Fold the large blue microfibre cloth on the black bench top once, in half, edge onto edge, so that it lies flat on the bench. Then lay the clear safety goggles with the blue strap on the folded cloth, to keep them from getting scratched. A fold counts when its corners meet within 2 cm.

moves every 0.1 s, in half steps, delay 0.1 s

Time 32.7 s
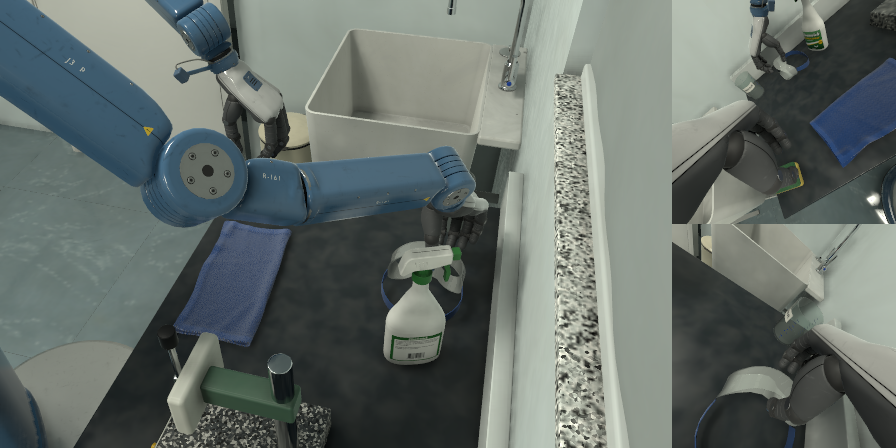C542 R554724473498599487541512590060t521526677i530606678m505607678r482607673l461609655e455622405 L455700530484599505405483527036t522462677i530405678m506405678r482405673l461402655e361605613

R479496500500496500500t500504500i500494500m500495500r500494500l500494500
Rt500504500i500494500m500495500r500494500l500494500
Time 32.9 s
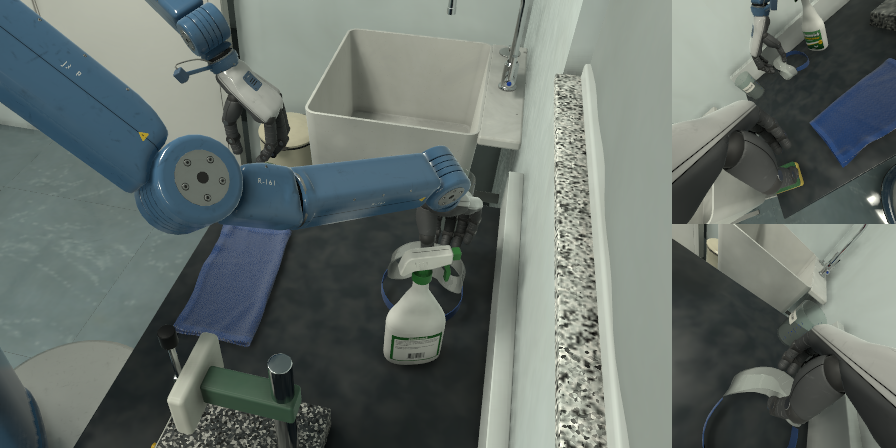C542 R552724474499599487539512591054t521528677i530603678m505604678r482604673l461605655e454623402 L455700530484599505405483527036t522462677i530405678m506405678r482405673l461402655e361605613

Rt500505500i500494500m500495500r500494500l500495500
Rt500505500i500494500m500495500r500494500l500495500
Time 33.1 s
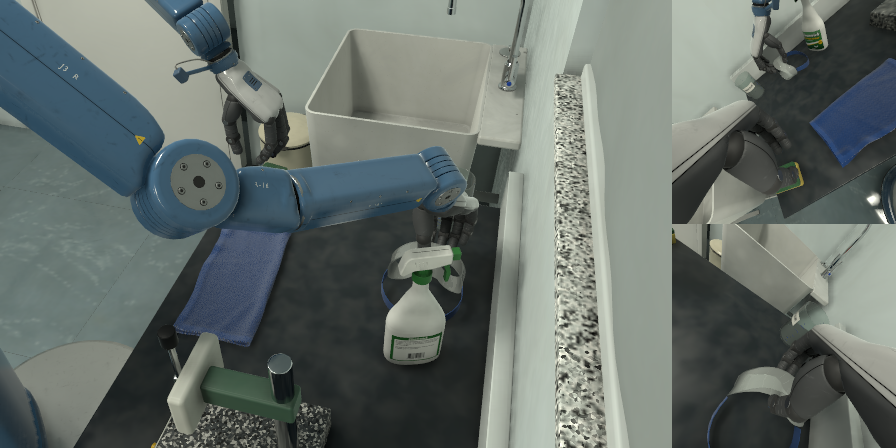C542 R551724473499599487538512592048t521531677i530599678m505601678r482599673l461601655e453624401 L455700530484599505405483527036t522462677i530405678m506405678r482405673l461402655e361605613

Rt500505500i500494500m500495500r500494500l500495500
Rt500501500i500499500m500495500r500494500l500495500
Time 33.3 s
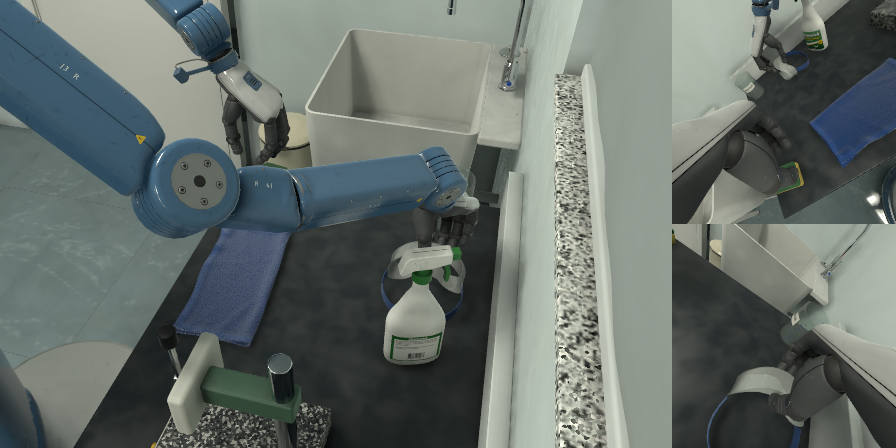C542 R551724473499599487538512592042t521533677i530595678m505598678r482595673l461598655e453624402 L455700530484599505405483527036t522462677i530405678m506405678r482405673l461402655e361605613

Rm500495500r500494500l500495500
Rt500506499i500496499m500499500r500497500
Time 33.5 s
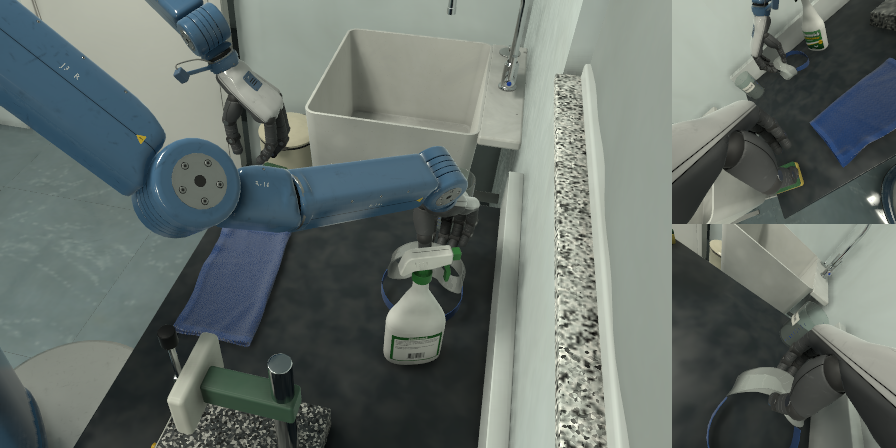C542 R551724474499599487538512592040t521533677i530594679m505595678r482591673l461594655e453624402 L455700530484599505405483527036t522462677i530405678m506405678r482405673l461402655e361605613

Rt501514497i500492498m501499499
Rt501520495i500489497m501498498
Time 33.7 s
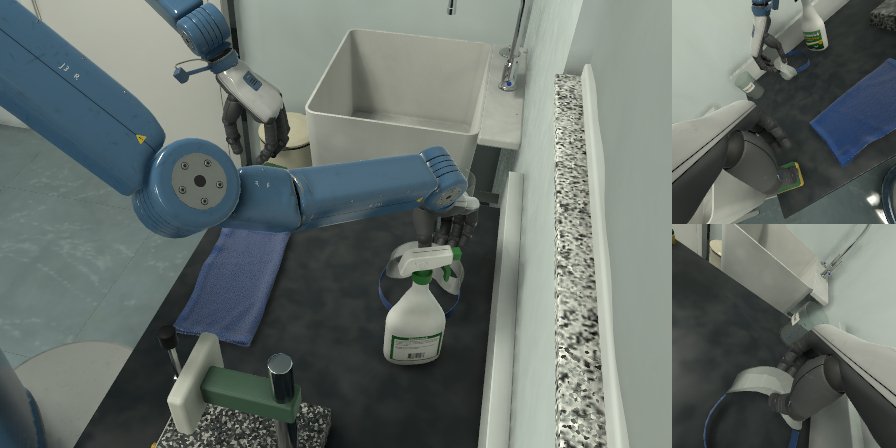C542 R551724474499599487538512592039t521534677i530594678m505594678r482588673l461592655e453624402 L455700530484599505405483527036t522462677i530405678m506405678r482405673l461402655e361605613

R496488501t501520495i499488497m500496498
R496474501i499487497m500495498r500499500l500499500
